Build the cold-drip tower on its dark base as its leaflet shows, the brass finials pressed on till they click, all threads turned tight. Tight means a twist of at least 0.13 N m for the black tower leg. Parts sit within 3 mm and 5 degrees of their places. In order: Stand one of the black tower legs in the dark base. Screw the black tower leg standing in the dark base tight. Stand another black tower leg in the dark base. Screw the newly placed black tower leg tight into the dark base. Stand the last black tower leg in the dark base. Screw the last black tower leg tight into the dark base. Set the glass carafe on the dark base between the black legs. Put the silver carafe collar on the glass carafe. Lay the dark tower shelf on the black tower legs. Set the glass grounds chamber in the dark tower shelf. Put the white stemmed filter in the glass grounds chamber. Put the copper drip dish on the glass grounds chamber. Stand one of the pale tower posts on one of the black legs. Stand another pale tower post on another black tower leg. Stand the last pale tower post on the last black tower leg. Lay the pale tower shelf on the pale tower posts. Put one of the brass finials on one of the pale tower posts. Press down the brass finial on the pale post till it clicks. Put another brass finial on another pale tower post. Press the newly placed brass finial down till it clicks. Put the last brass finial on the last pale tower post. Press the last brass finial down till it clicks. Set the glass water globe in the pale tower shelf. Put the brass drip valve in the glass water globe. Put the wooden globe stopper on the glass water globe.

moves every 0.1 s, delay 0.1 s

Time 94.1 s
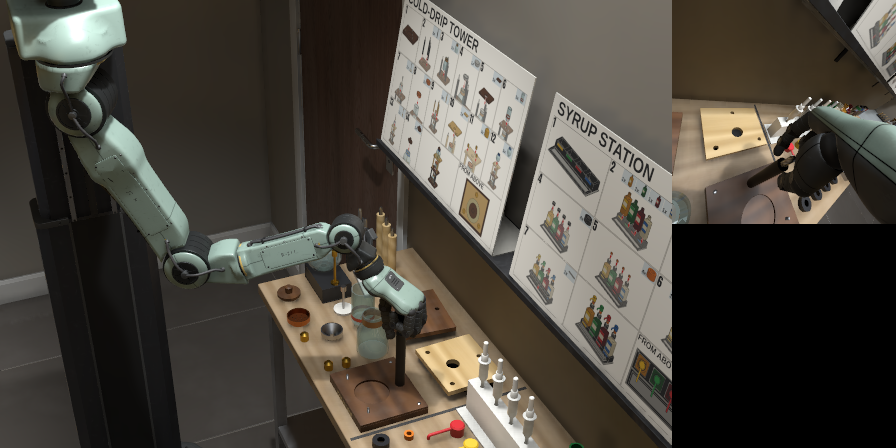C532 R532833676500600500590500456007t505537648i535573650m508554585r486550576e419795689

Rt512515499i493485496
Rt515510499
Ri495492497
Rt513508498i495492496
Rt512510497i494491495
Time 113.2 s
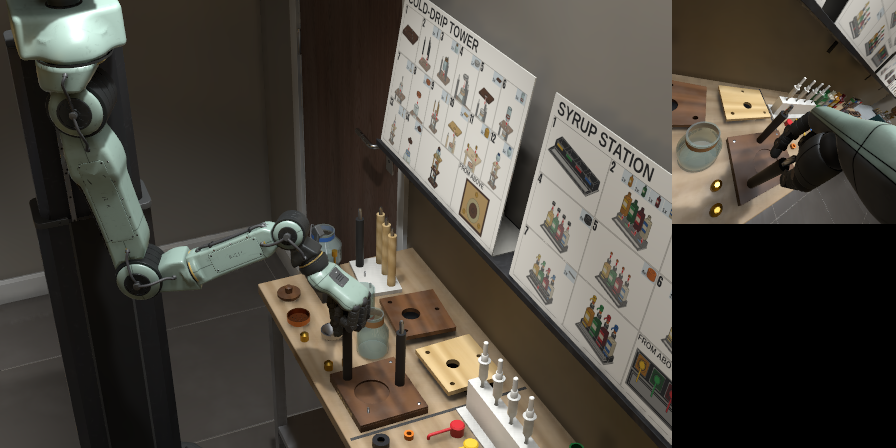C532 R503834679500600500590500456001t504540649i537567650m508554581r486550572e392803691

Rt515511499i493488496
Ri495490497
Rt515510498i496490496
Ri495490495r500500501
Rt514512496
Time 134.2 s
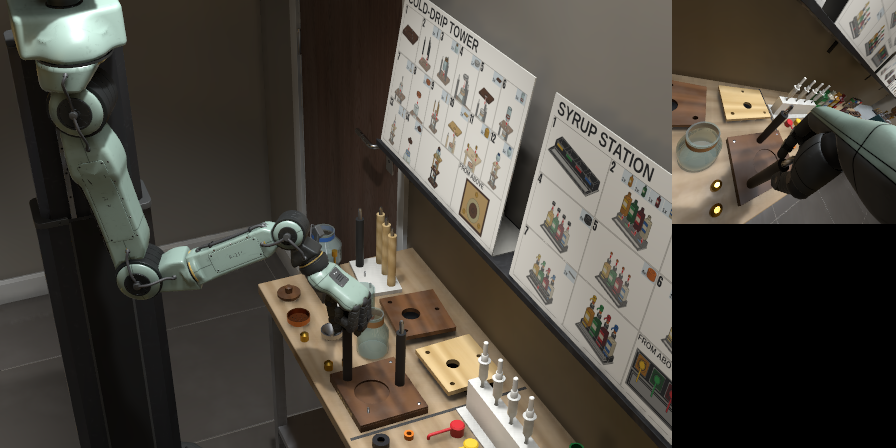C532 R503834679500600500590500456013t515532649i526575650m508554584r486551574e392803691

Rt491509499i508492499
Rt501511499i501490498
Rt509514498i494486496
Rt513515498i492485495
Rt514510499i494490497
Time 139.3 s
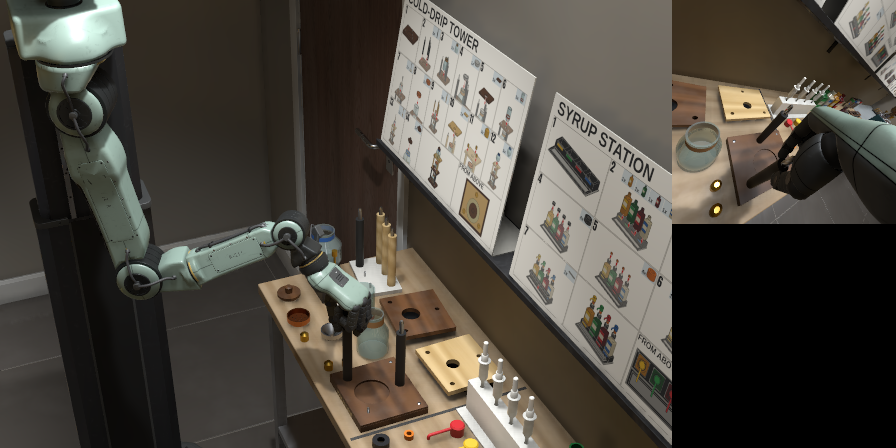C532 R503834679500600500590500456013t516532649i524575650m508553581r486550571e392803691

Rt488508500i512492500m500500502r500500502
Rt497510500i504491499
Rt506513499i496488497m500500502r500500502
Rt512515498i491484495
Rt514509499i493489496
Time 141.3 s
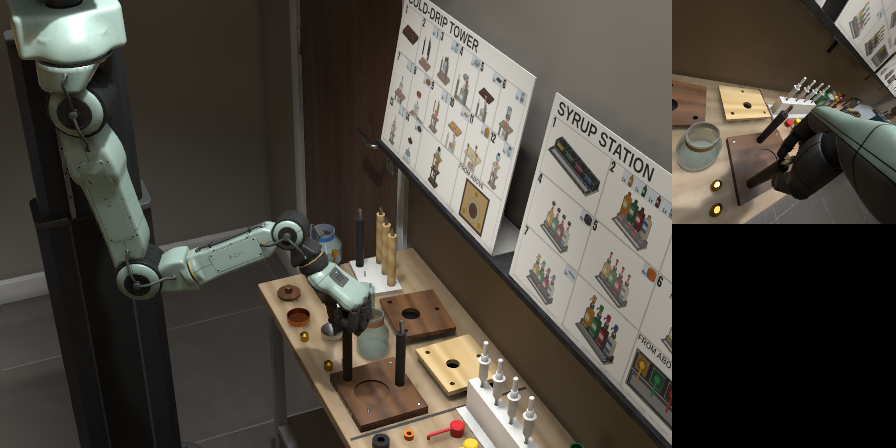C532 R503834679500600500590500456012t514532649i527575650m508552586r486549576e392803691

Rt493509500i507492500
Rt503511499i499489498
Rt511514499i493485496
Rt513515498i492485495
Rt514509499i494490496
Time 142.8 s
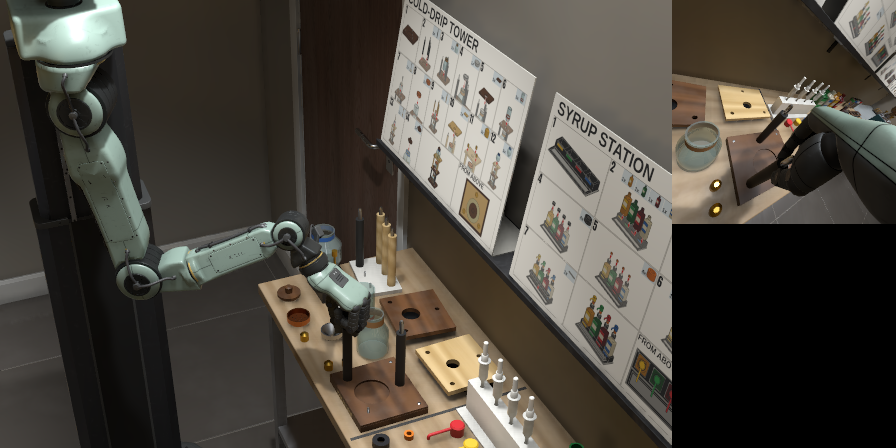C532 R503834679500600500590500456007t519535649i521571650m508552586r486549576e392803691

Rt499496499i502505500
Rt494499500i506502500
Rt488503500i511498500
Rt485508500i513493500
Rt489509500i510492500
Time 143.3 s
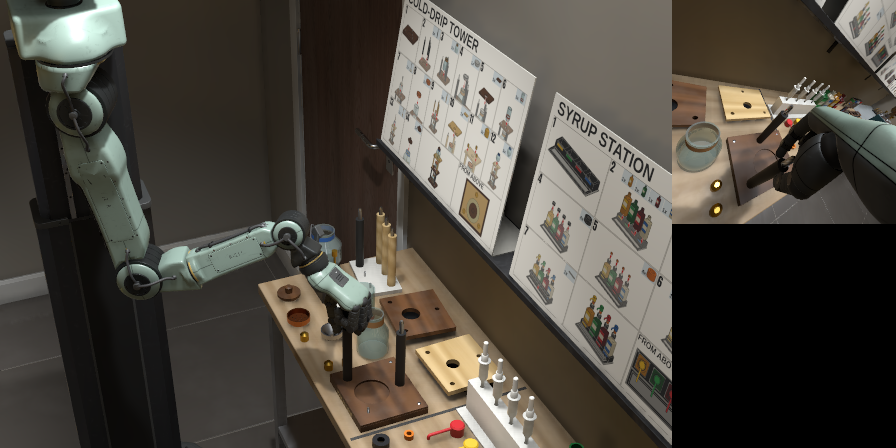C532 R503834679500600500590500456011t511533649i530574650m508553586r486549576e392803691

Rt498510500i502490499
Rt508513499i495487496
Rt513515498i492485495
Rt515510499i494490496
hold
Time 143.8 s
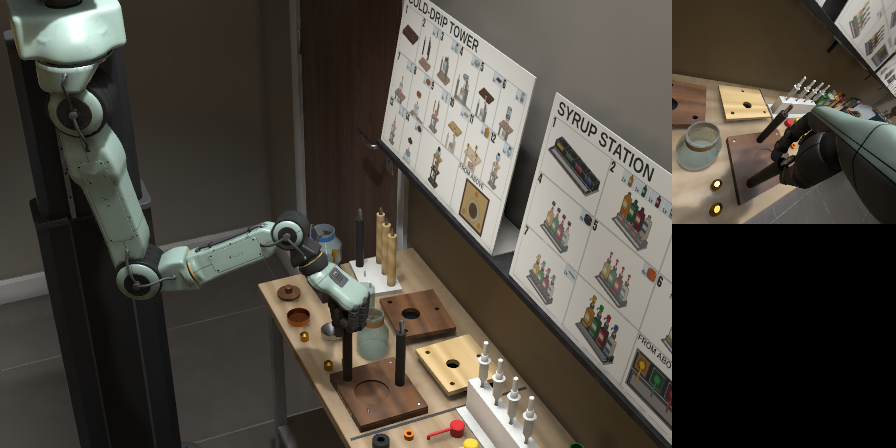C532 R503834679500600500590500456000t506543649i534564650m508553586r486549576e392803691

Rt515509498i495490495
Rt514511497i494490495
Rt514512496
Rt514514496i495488495
Rt513515495i496487494
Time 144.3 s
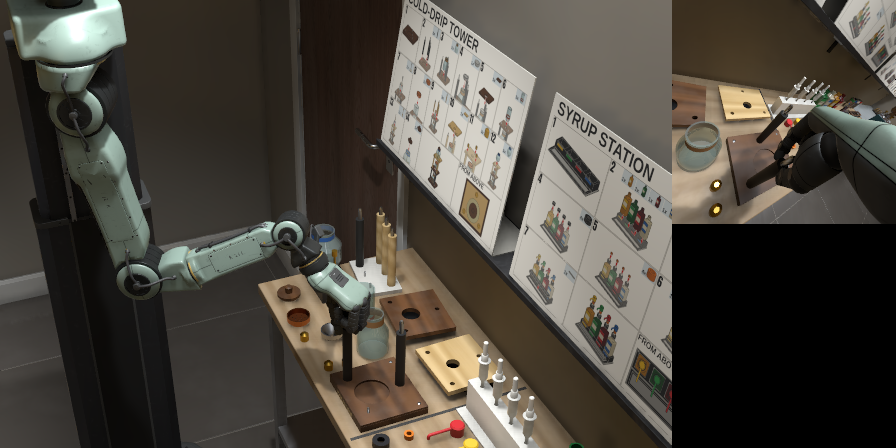C532 R503834679500600500590500456004t512537649i528568650m508553586r486549576e392803691

Rt512517495i496487494
hold
Rt503500499i497502500
Rt502497499i500505500
Rt501496499i500505500
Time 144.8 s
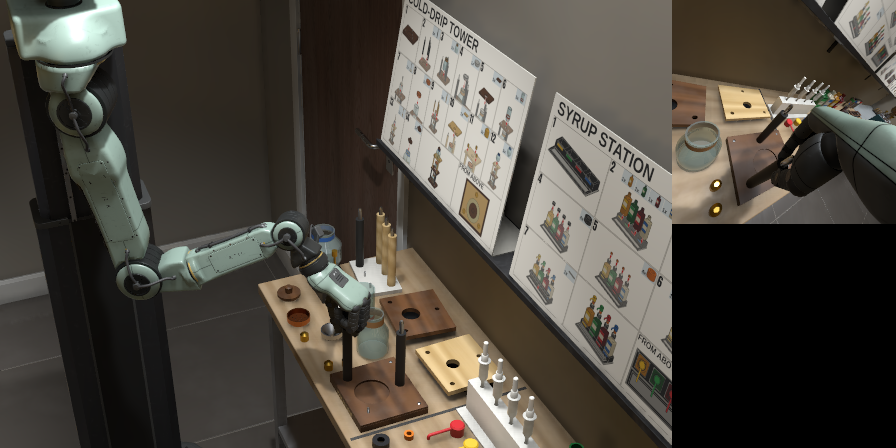C532 R503834679500600500590500456008t518535649i521572650m508553586r486549576e392803691

Rt497498500i504503500
Rt490501500i509499500
Rt486506500i514495500
Rt487508500i513492500
Rt495509500i506492499
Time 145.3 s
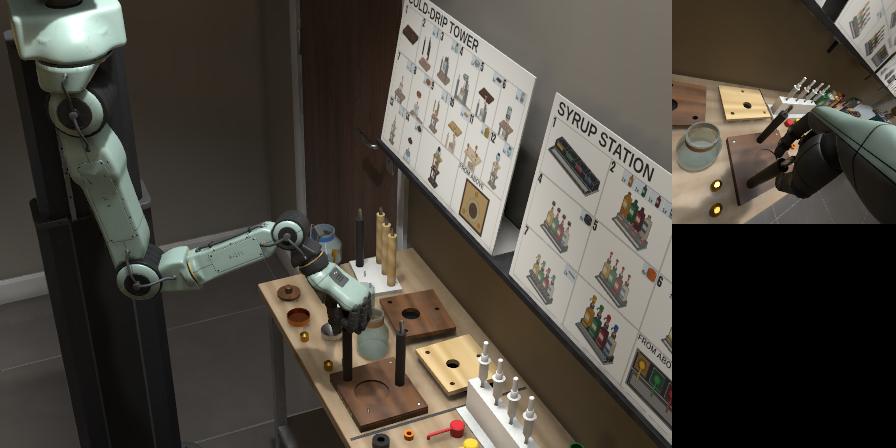C532 R503834679500600500590500456008t507535649i533572650m508553586r486549576e392803691

Rt504512500i497488498
Rt512515498i492485495
Rt515510499i493488496
hold
Ri494491496
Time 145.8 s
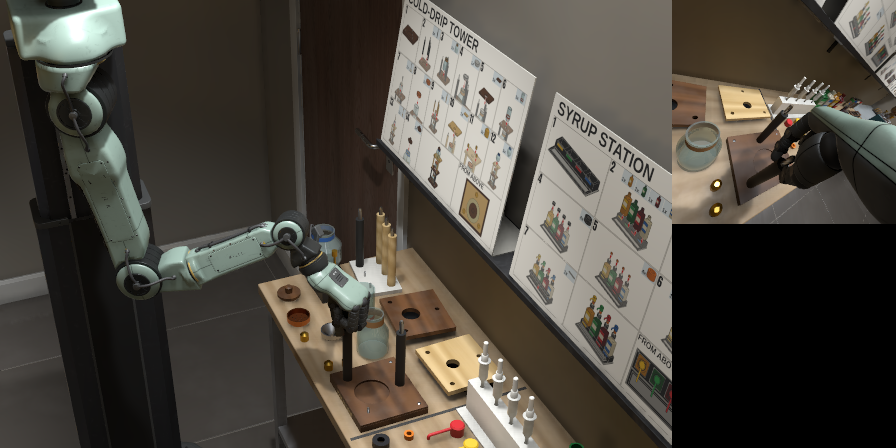C532 R503834679500600500590500456000t507542649i534564649m508553586r486549576e392803691

Rt513510497
Rt514512497i494490495
Rt514513496i495489495
Rt514515495i495488494
Rt513516495i496487494
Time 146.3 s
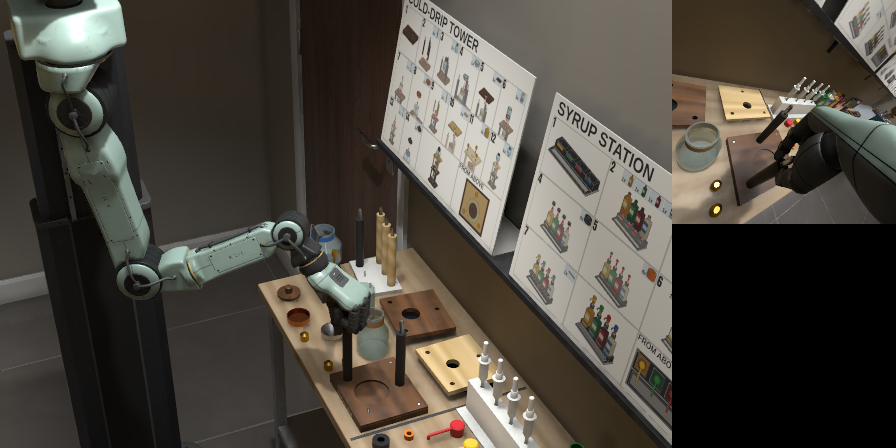C532 R503834679500600500590500456005t512537649i528568650m508553586r486549576e392803691

Rt512517494i497486494
Rt504501499i497502500
Rt502498499i499504500
Rt500496500i500506500
Rt498497500i502504500
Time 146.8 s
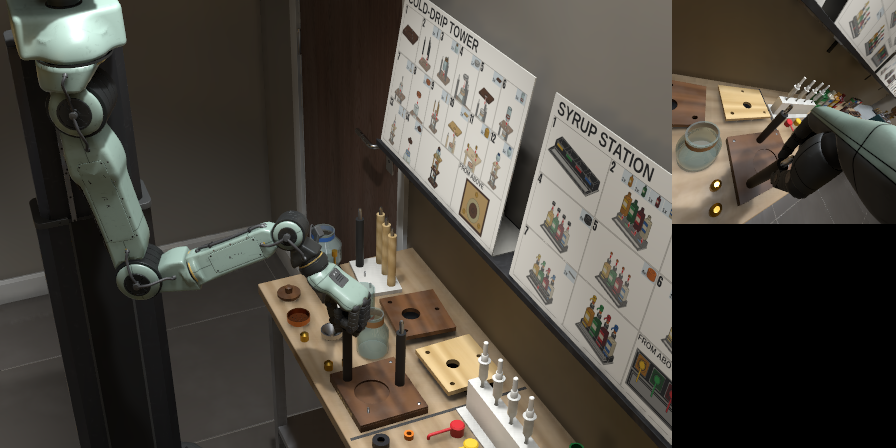C532 R503834679500600500590500456010t519534649i522573650m508553586r486549576e392803691

Rt493500500i507501500
Rt487504500i512496500
Rt486508500i513492500
Rt491509500i509492500
Rt501511499i501490498
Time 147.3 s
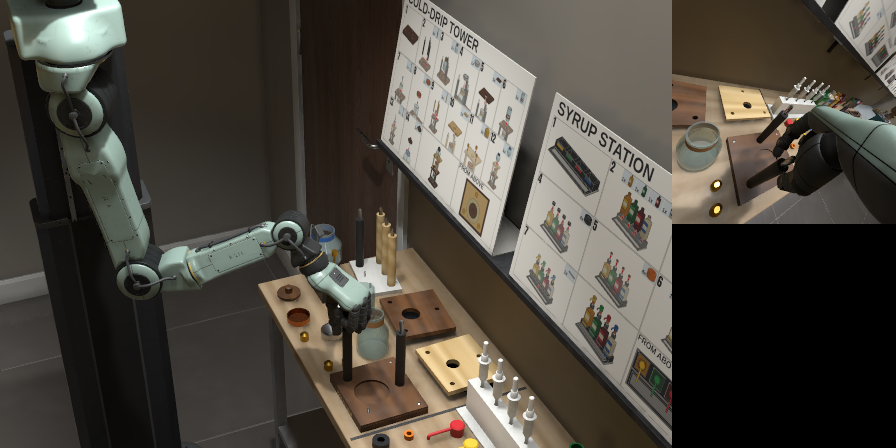C532 R503834679500600500590500456006t505536649i535571650m508553586r486549576e392803691

Rt509514499i494486496
Rt513515498i492484495
Rt514509500i494490497
Rt513509499i494491496
Rt514509498i494491495
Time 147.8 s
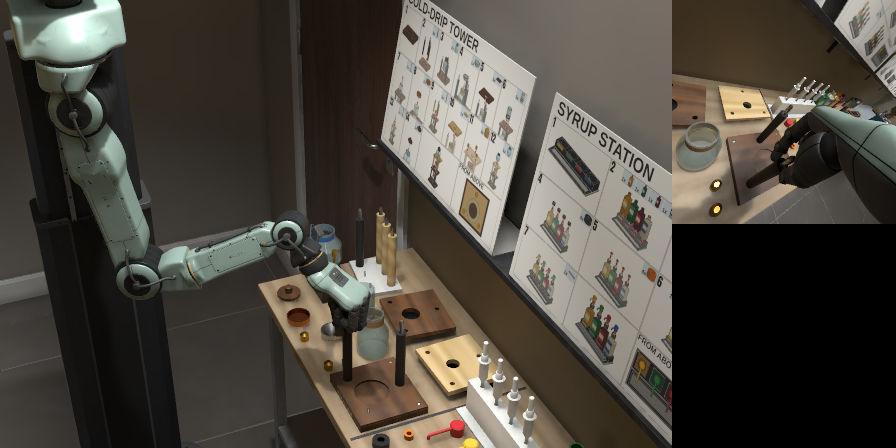C532 R503833679500600500590500456000t507542649i533563650m508553586r486549576e392803691

Rt514511497i494490495
Rt514512496
Rt514514495i495488494
Rt514516495i496488494
Rt513517495i496487494
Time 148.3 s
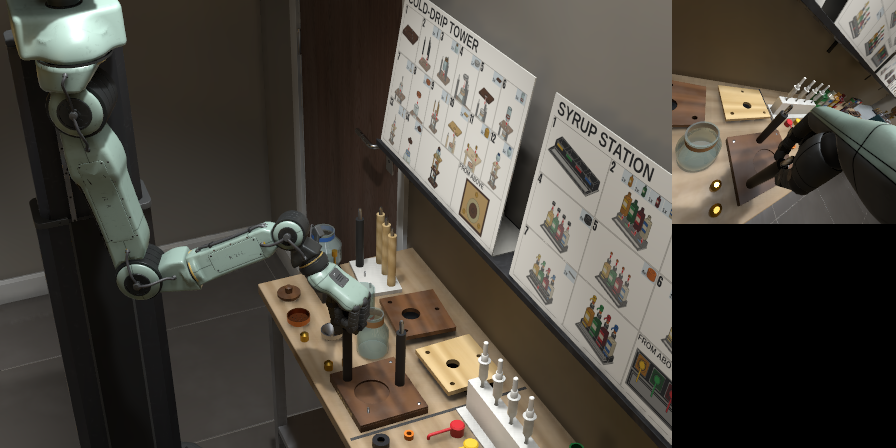C532 R503834679500600500590500456005t513536649i527568650m508553586r486549576e392803691

hold
Rt504499499i497503500
Rt501496499i499505500
Ri500505500
Rt495499500i505503500
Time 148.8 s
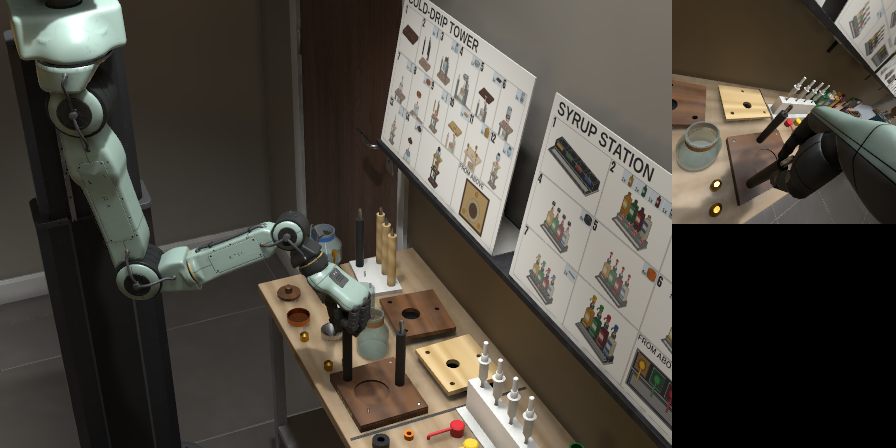C532 R503834679500600500590500456011t519533649i522573650m508553586r486549576e392803691

Rt489502500i510499500
Rt485507500i513494500
Rt487508500i511492500
Rt496510500i504491499
Rt506513499i496488497
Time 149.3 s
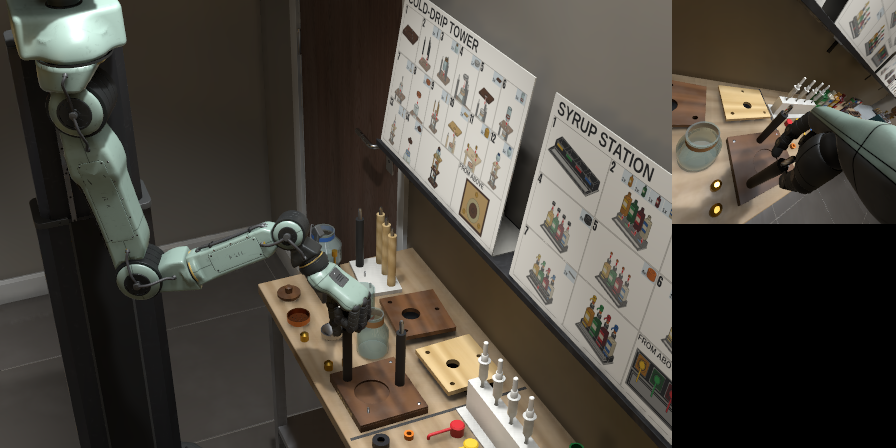C532 R503834679500600500590500456004t503538649i537569650m508553586r486549576e392803691

Rt513515498i492485495
Rt515510499i494489497
Ri495490497
Rt514509499i495490496
Rt514511497i494490495
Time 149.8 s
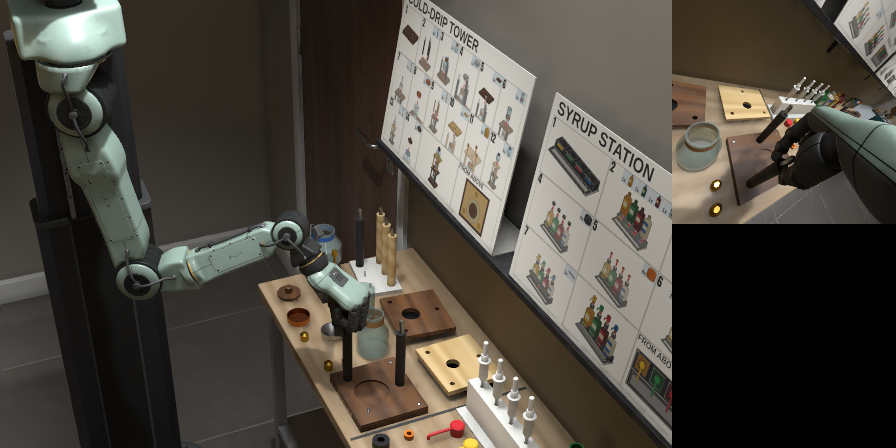C532 R503833679500600500590500456000t507540649i533565650m508553586r486549576e392803691

Rt514512496
Rt515514495i495489494
Rt514515495i495488494
Rt513517495
Rt512517495
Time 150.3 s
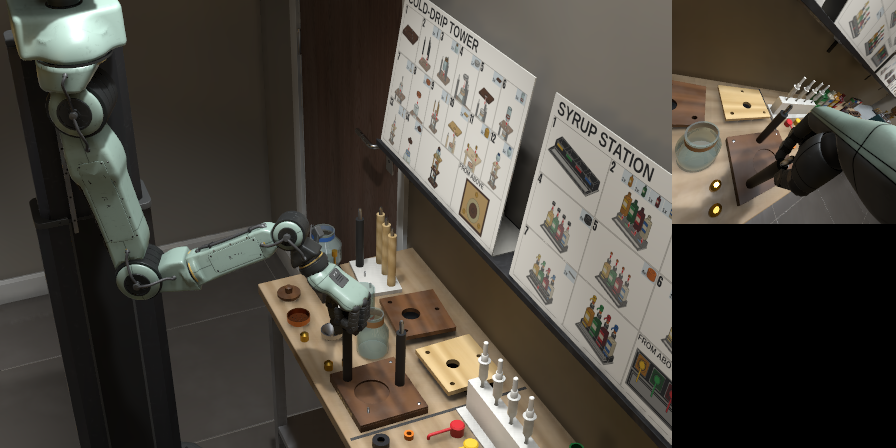C532 R503834679500600500590500456006t514536649i525569650m508553586r486549576e392803691

Rt504500499i497502500
Rt503498499i499504500
Rt501496500i499505500
Rt498498500i503503500
Rt491500500i508500500
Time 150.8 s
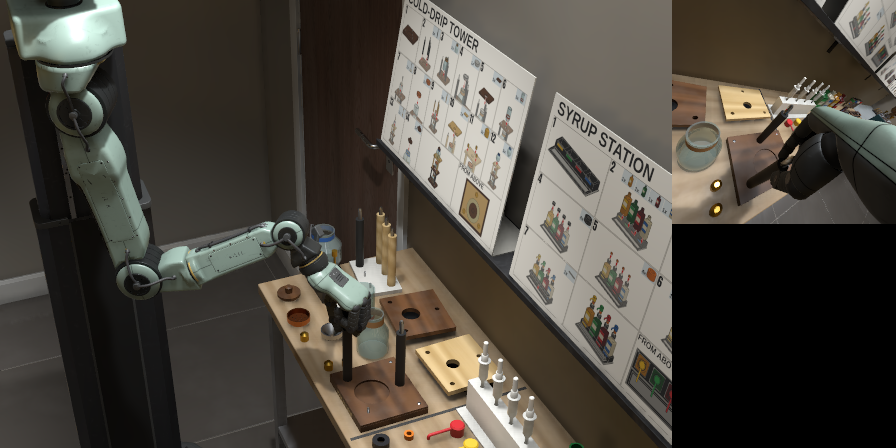C532 R503834679500600500590500456012t519533649i521574650m508553586r486549576e392803691

Rt486505500i513496500
Rt486508500i513493500
Rt493509500i507492500
Rt503511499i499489498
Rt511514499i493485496
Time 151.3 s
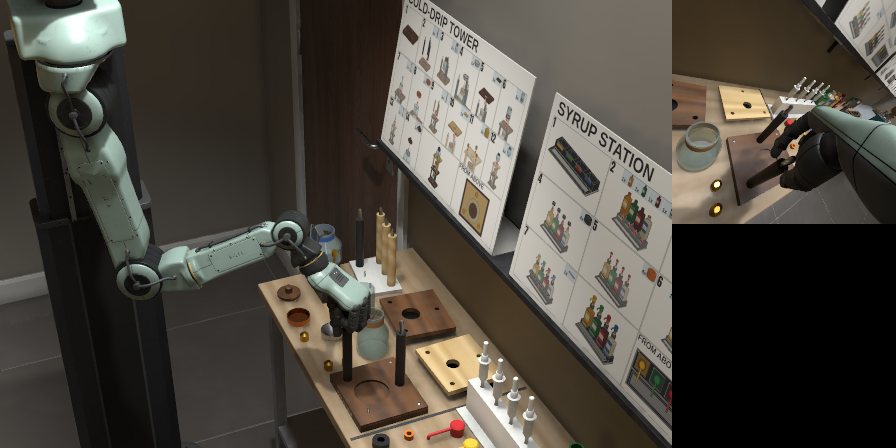C532 R503834679500600500590500456001t503540649i537568650m508553586r486549576e392803691

Rt513515498i492485495
Rt514509499i494490496
Rt514509499i495491496
Rt515510498i495490495
Rt515512497i495490495
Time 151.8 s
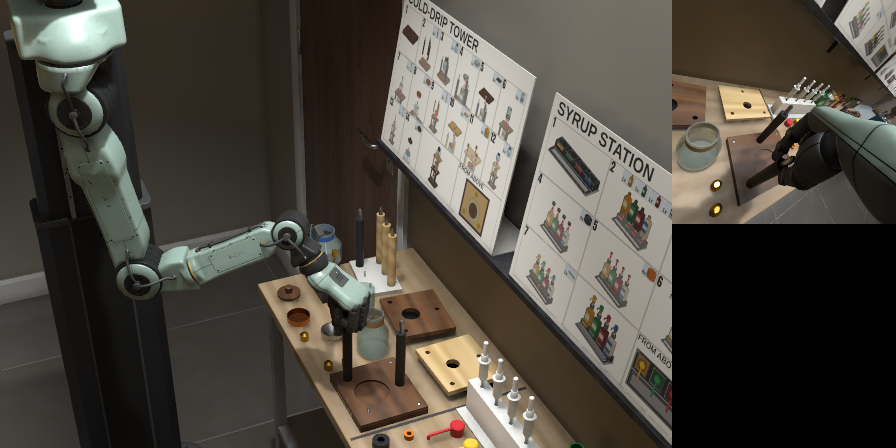C532 R503833679500600500590500456000t508540649i532565650m508553586r486549576e392803691

Rt515513496i495489494
Rt514514495i495488494
Rt513516495i495487494
Rt512517495
Ri499486495
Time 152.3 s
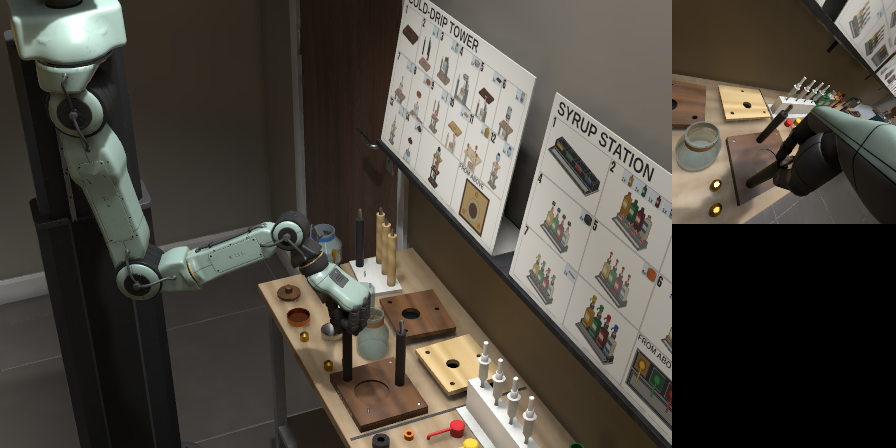C532 R503834679500600500590500456006t516536649i524570650m508553586r486549576e392803691

Rt502499499i499503500
Rt501496499i500505500
Rt499496499i501505500
Rt494499500i506502500
Rt488503500i511498500
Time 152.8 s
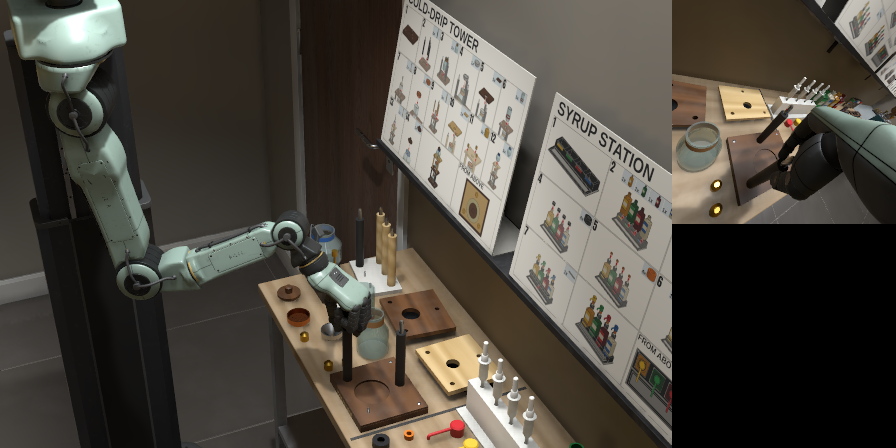C532 R503834679500600500590500456013t519532648i522575650m508553586r486549576e392803691

Rt485507500i513493500
Rt489509500i510492500
Rt498510500i502490499
Rt508513499i495487497
Rt513515498i492485495
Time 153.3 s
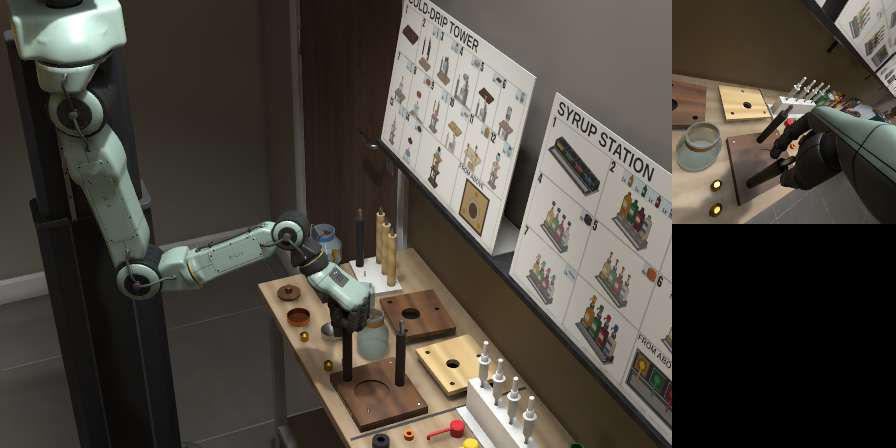C532 R503834679500600500590500456000t504542649i536565650m508553586r486549576e392803691

Rt514509499i494490496
Ri495491496
Rt514509498
Rt514510497i495490495
Rt514512496i494489494
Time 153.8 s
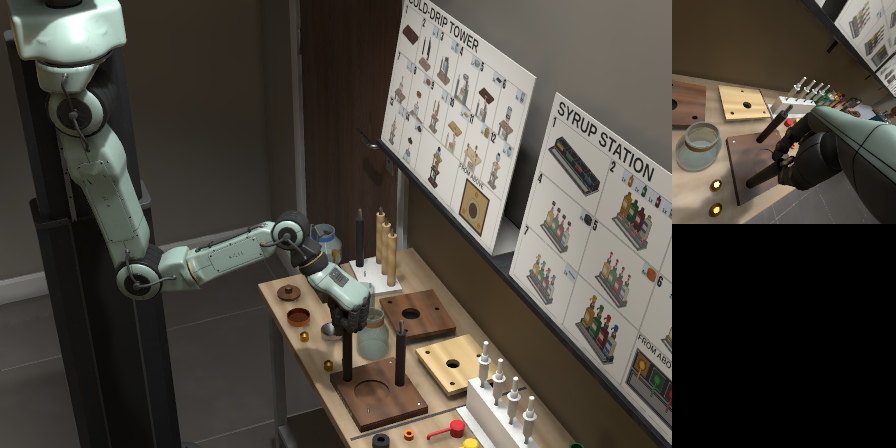C532 R503834679500600500590500456000t508540649i532565650m508553586r486549576e392803691

Rt514513496
Rt514515495i495487494
hold
Rt512517495i498486495
Rt504500500i497502500
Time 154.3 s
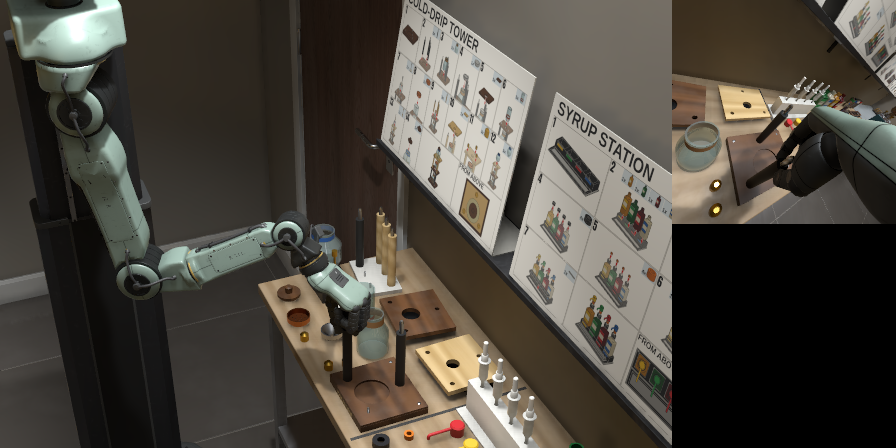C532 R503834679500600500590500456007t516536649i523570650m508553586r486549576e392803691

Rt502497500i499505500
Rt501496500i500505500
Rt497498500i504503500
Rt490501499i509499500
Rt486506500i513495500
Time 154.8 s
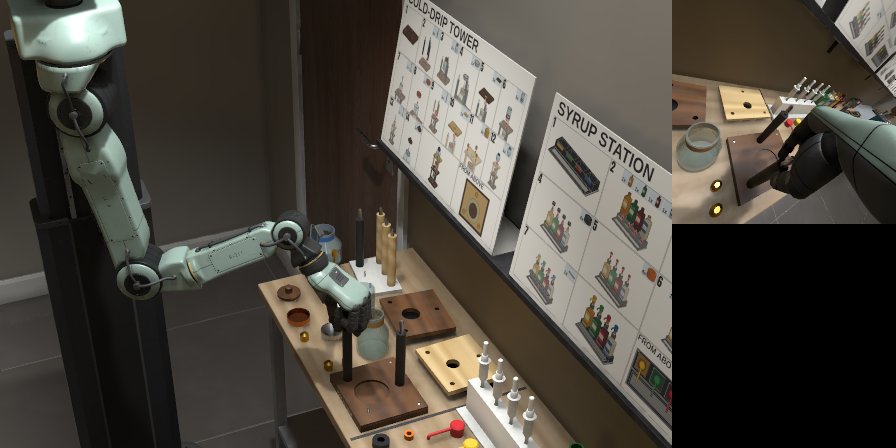C532 R503834680500600500590500456013t517532649i524575650m508553586r486549576e392803691

Rt487508500i512492500
Rt495509500i506492499
Rt505512499i498489498
Rt512515498i493485495
Rt515510499i493488496
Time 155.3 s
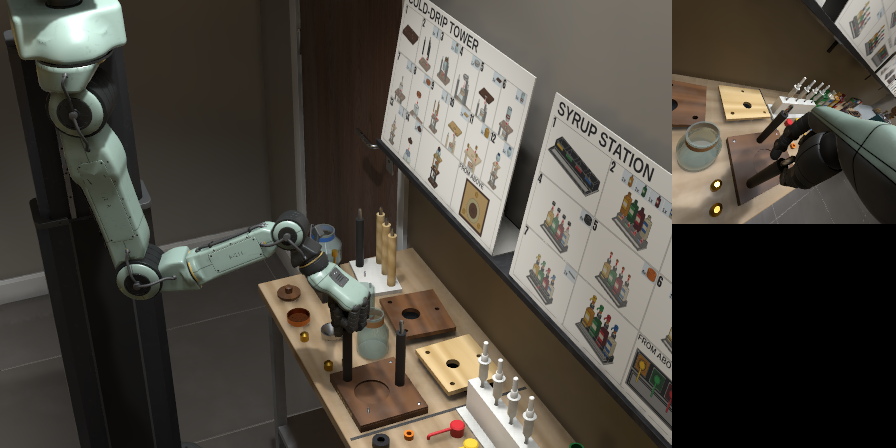C532 R503834679500600500590500456000t505542649i535564649m508553586r486549576e392803691

hold
Ri494490496
Rt513511497i494490495
Rt514512497i494490495
Rt514514495i494489494
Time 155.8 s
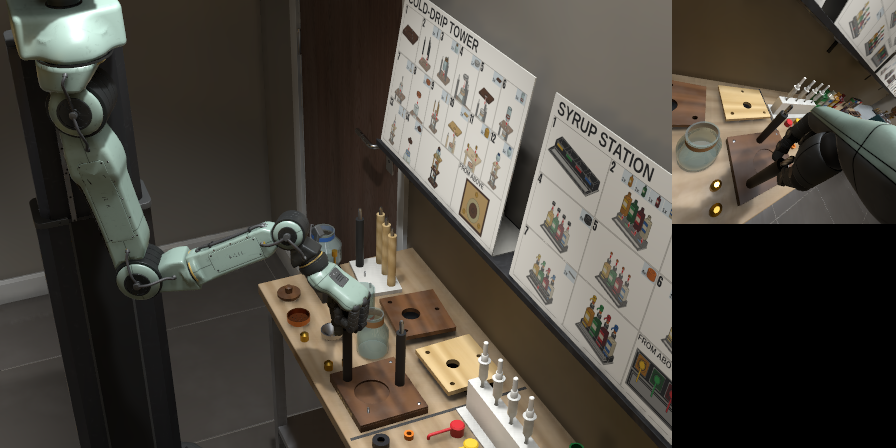C532 R503834679500600500590500456002t509539649i531566650m508553586r486549576e392803691

Rt514515495
Rt513516495i496487495
hold
Rt504501499i496502500
Rt502498500i498504500
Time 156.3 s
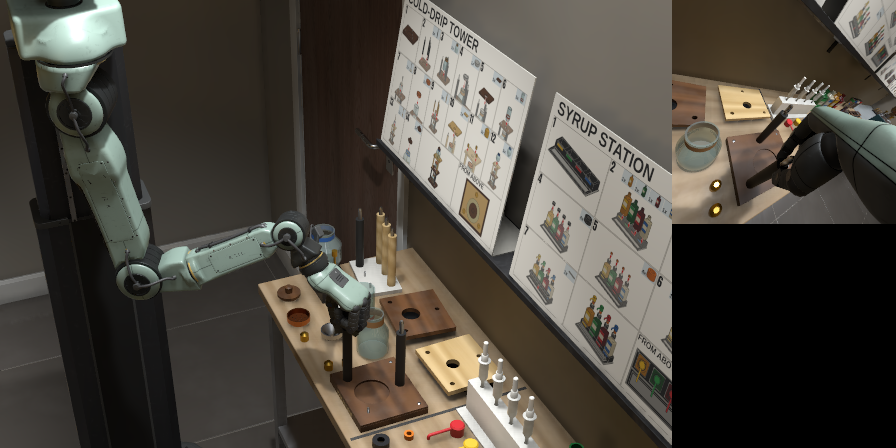C532 R503834679500600500590500456007t518535649i523570650m508553586r486549576e392803691

Rt501496500i499505500
Rt499497500i502504500
Rt493500500i507501500
Rt487504500i512497500
Rt486508500i514493500
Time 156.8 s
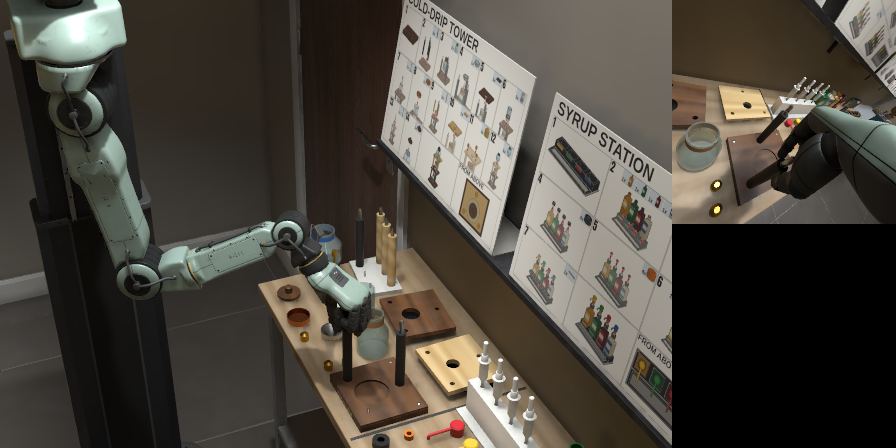C532 R503834679500600500590500456013t515532649i526575650m508553586r486549576e392803691

Rt491509499i509492499
Rt501511499i501490498
Rt510514498i494486496
Rt513515498i492484495
Rt514509499i494490497
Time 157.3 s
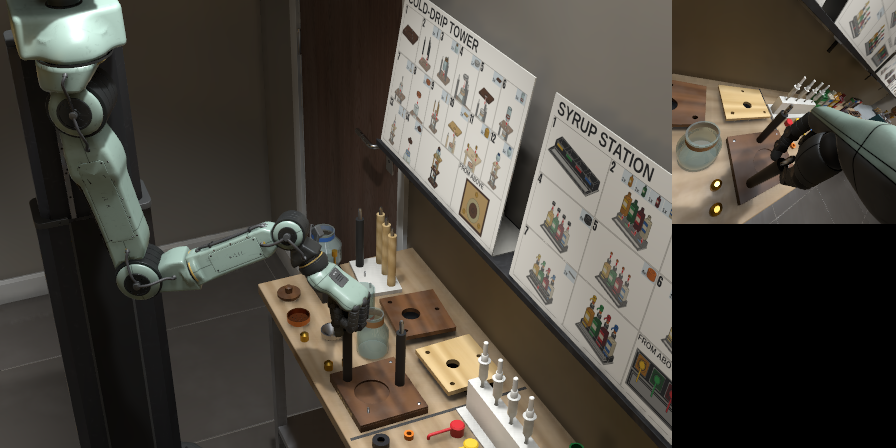C532 R503834679500600500590500456000t506542649i535564649m508553586r486549576e392803691

Rt514509499
Rt513509498i494491495
Rt514511497
Rt514512496i494490494
Rt514514496
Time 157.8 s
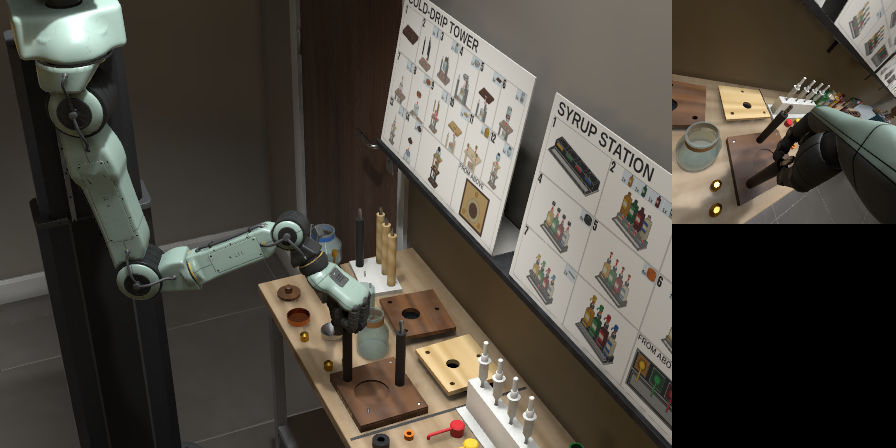C532 R503834679500600500590500456002t510539649i530567650m508553586r486549576e392803691

Rt514515495i495487494
hold
Rt513517495i498486495
Rt507499500i498503500
Rt506496500i498506500
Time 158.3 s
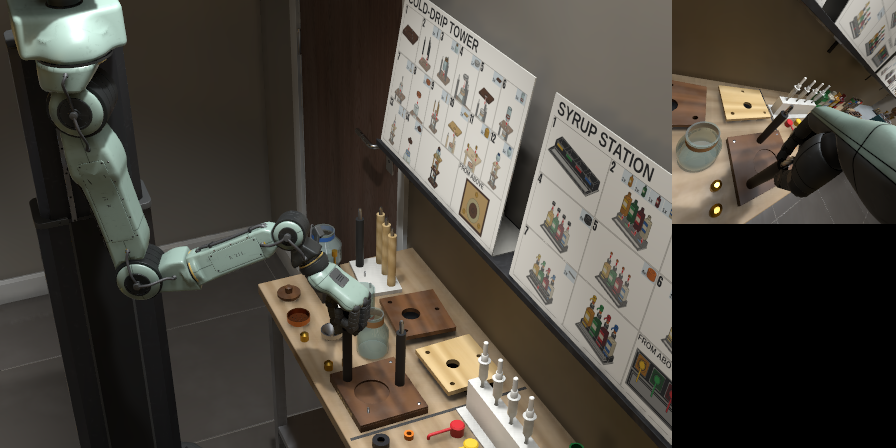C532 R503834679500600500590500456006t513536649i523569650m508553586r486549576e392803691

Rt504496500i499506500
Rt496498500i504503500
Rt489502500i510499501
Rt486507500i514494500
Rt488509500i512492500
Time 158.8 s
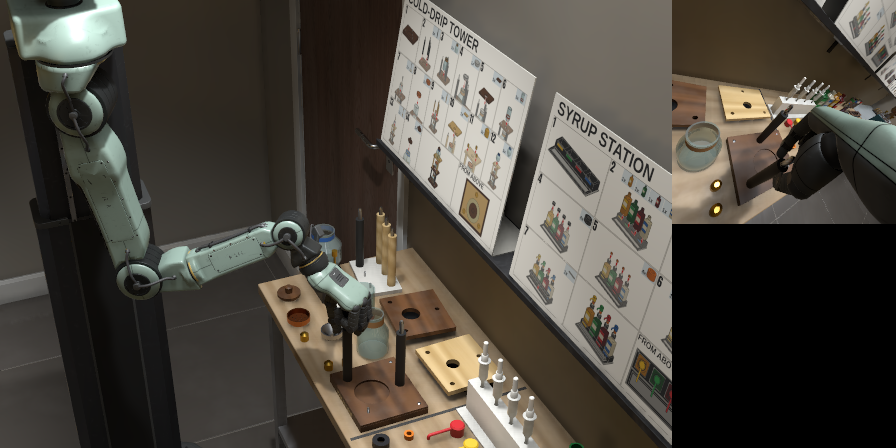C532 R503834679500600500590500456012t511533649i529575650m508553586r486549576e392803691

Rt496510500i504491499
Rt506512499i496488497
Rt513515498i492485495
Rt515509499i494489496
Rt514509499
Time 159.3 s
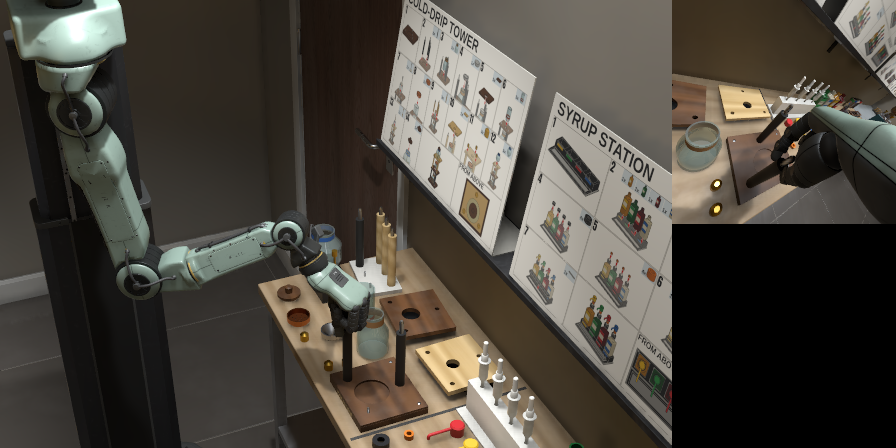C532 R503834679500600500590500456000t506543649i534564649m508553586r486549576e392803691

Rt515509498i495490496
Ri494490496
Rt516511497i494490495
Rt517512497i494490495
Rt518513496i495490494
Ri495489495
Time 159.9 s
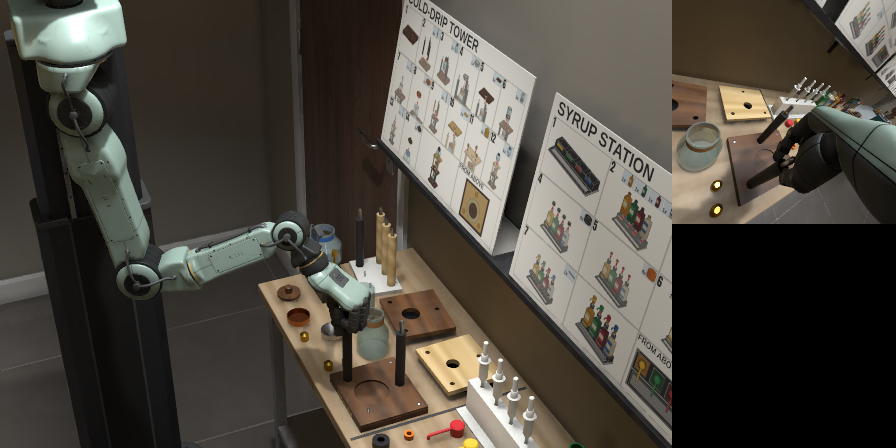C532 R503834680500600500590500456000t506540648i529565649m508553586r486549576e392803691

Rt518515496
Rt512497501i496503501
Rt509495500i498505500
Rt508493501i499507500
Rt501497500i503504500
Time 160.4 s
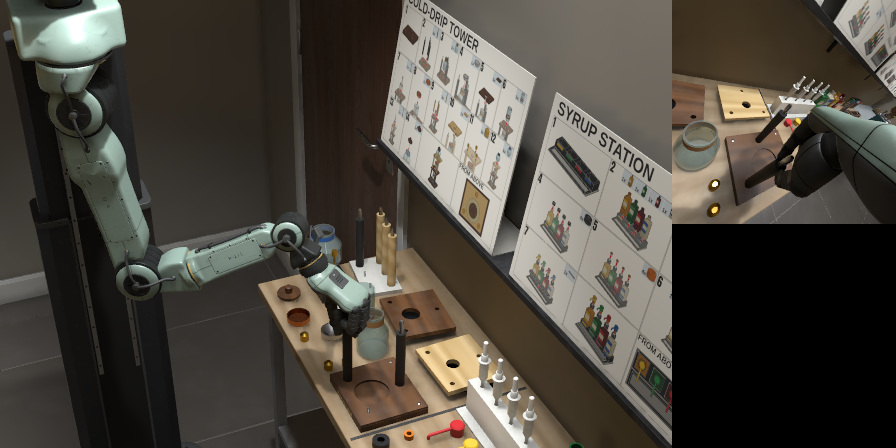C532 R503834679500600500590500456008t515535649i522572650m508553586r486549576e392803691

Rt492500500i508500500
Rt487505500i513495500
Rt486508500i513492500
Rt493509500i507492500
Rt502511499i499490498
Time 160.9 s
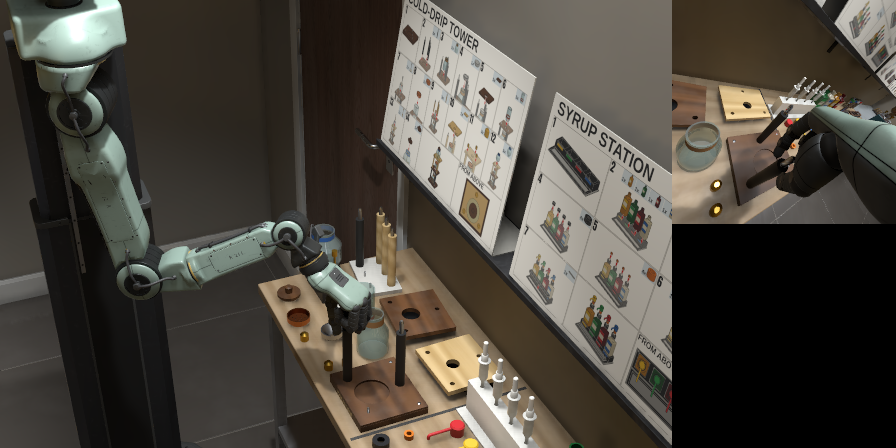C532 R503834679500600500590500456007t506536649i534571650m508553586r486549576e392803691

Rt511514498i493486495
Rt513515498i492485495
Rt514509499i494490496
Rt514509499i495491496
Rt515510498i495491495
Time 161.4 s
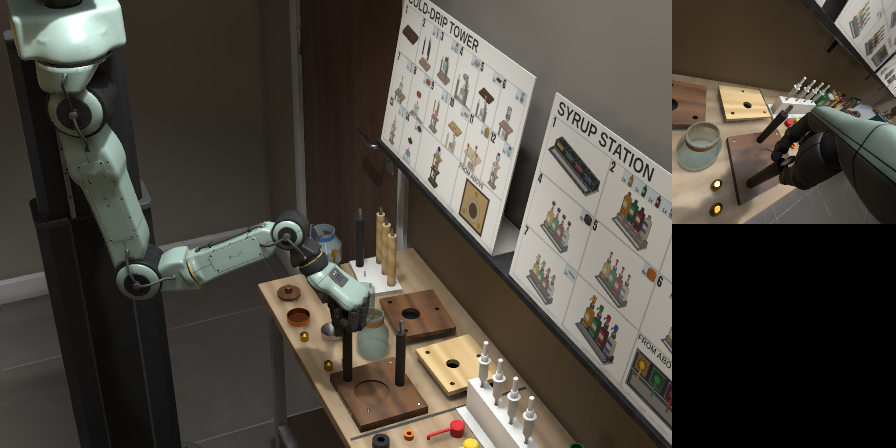C532 R503834679500600500590500456000t506542649i533564650m508553586r486549576e392803691

Rt516511497i495491495
Rt517512497i495490495
Rt517512496i494489495
Rt518513496
Rt518514496i496488495
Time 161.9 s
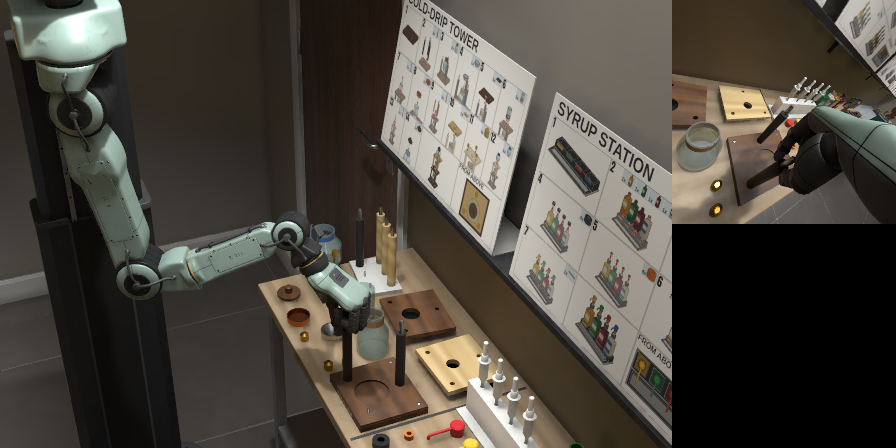C532 R503834679500600500590500456000t506540648i529566649m508553586r486549576e392803691

Ri499487495
Rt511511498i500491497
Rt509500500i500500499
Rt507493501i499507500
hold
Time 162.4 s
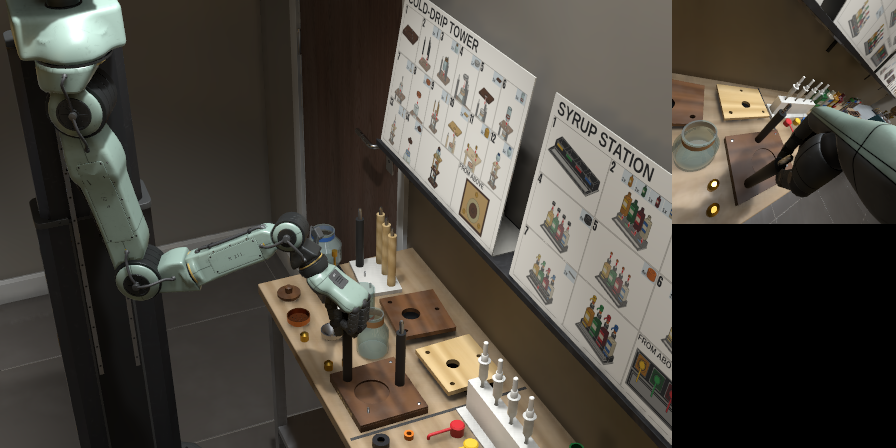C532 R503834678500600500590500456004t512538648i522570650m508553586r486549576e392803691

hold
hold
hold
hold
Rt500501500i499502500m500500502r500500501
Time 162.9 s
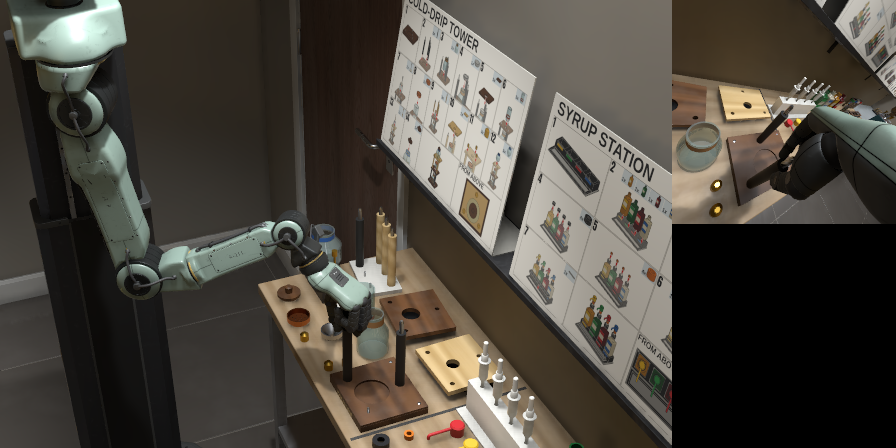C532 R503834679500600500590500456013t519532649i521575650m508553586r486549576e392803691

Rt500502500i499503501m500500503r500500504
Rt501502500
R500496500t500498500i499505500m499500502
R500489500t500496500i499505500
R500481500t500496500
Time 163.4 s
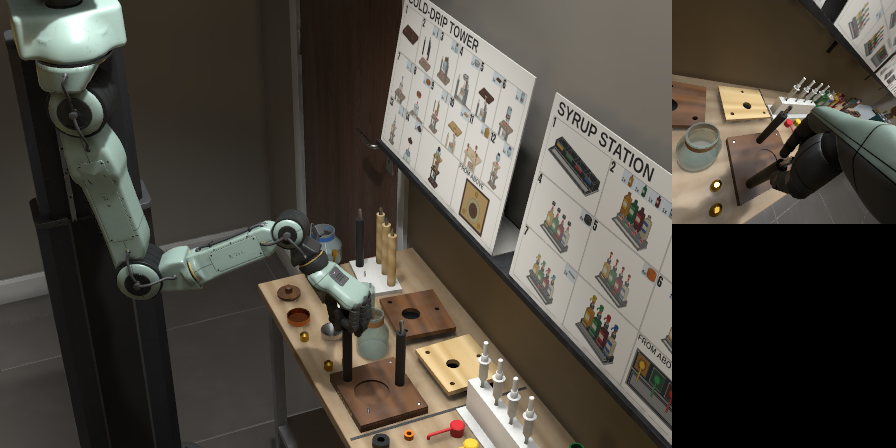C532 R503832679500600500590500456015t519532649i520580650m508552589r486549580e393803691

R500477500
R500477500i500501500
R500478500
R500483504500499500500
R501490514500496501500
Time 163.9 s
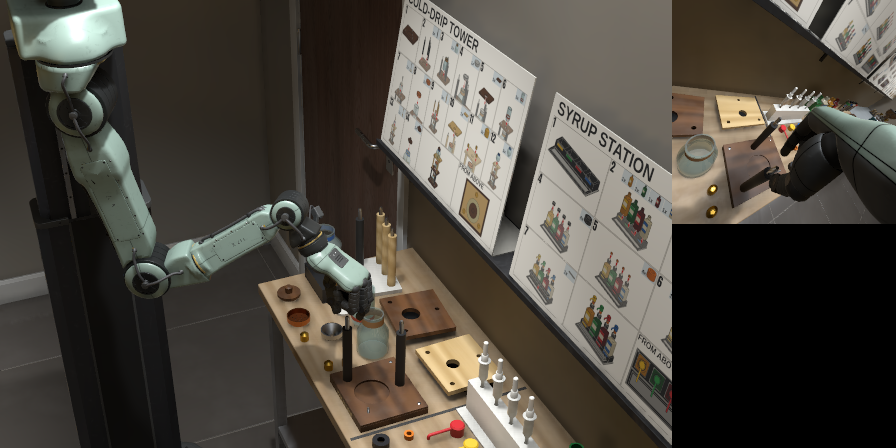C532 R503820680501600500590499456020t519529649i520583650m508553590r486549580e397802691

R502495526500492501500
R503496538500487500500
R503497546500485500500
R503498550500484500500
R504499552500484500500
